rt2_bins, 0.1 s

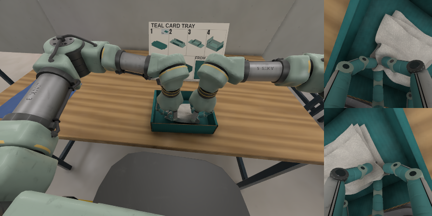R 458 -83 847, 14 1 -99, -81 -58 -12, 23, tips 0 -20 147, 16 9 147, -17 10 147. L 447 34 846, 14 2 -99, 89 -44 12, 9, tips 0 16 145, 9 -5 143, -10 -6 144. Base. Head 9 49. Camera 103 11 1278, 65 10 -75, 15 -99 0

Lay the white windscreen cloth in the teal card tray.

0 128 128 129 128 129 128 215 128 128 128 128 128 128 128 128 128 128 128 128 128 129 128 222 128 133 131 137 123 133 120 123 133 128 128 128 128 128
